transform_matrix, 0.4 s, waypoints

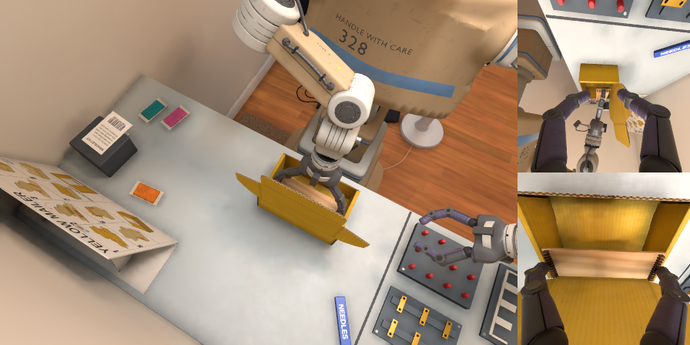R 398 5 101, 20 0 -98, 0 100 0, 126, tips 0 -87 138, 0 86 139. L 380 256 173, 8 -67 -74, 99 13 -1, 40, tips 0 29 146, 0 -28 147. Base. Camera 705 34 873, -36 -19 -91, -49 87 1
right matrix: -0.979 -0.001 0.203 0.398 -0.001 1.000 0.000 0.005 -0.203 0.000 -0.979 0.101; gripper: 0.126; thumb: 0.000 -0.087 0.138; index: 0.000 0.086 0.139
left matrix: -0.102 0.992 0.079 0.380 0.730 0.128 -0.672 0.256 -0.676 -0.011 -0.737 0.173; gripper: 0.040; thumb: 0.000 0.029 0.146; index: 0.000 -0.028 0.147
base: 0.000 0.000 0.000

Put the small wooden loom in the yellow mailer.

right matrix: -0.978 0.007 0.209 0.412 0.008 1.000 0.000 0.005 -0.209 0.002 -0.978 0.043; thumb: 0.000 -0.077 0.143; index: 0.000 0.069 0.146
left matrix: -0.102 0.992 0.079 0.380 0.731 0.129 -0.671 0.256 -0.675 -0.011 -0.738 0.172
